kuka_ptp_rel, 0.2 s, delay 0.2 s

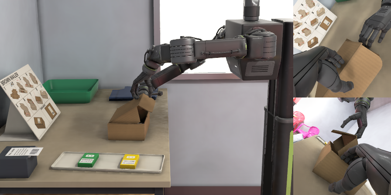R joints 39 53 -63 74 155 -53 -109, 507 -196 861, 18 60 -78, 20 75 63, 63, tips 12 2 105, 18 77 106, 3 77 105, -11 78 102, -23 77 91. L joints 90 13 -100 94 64 -65 63, 504 -69 961, -15 7 -99, -89 42 16, 46, tips 13 -11 104, 18 -70 105, 3 -68 105, -10 -69 102, -23 -70 92. Torso joints 751. Base. Camera 608 1762 1425, -6 -97 -25, -100 7 -2

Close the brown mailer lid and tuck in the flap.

R: PTP_REL {A1 0.17, A2 0.33, A3 -0.01, A4 0.56, A5 -0.04, A6 0.19, A7 0.39}
R: GRIP(47.8)
L: PTP_REL {A1 0.23, A2 1.81, A3 -2.33, A4 5.32, A5 -10.07, A6 2.24, A7 7.92}
L: GRIP(45.9)
L: SET_index({index_x -0.3, index_y 1.2, index_z 1.0})
SET_torso({t1 -2.8})
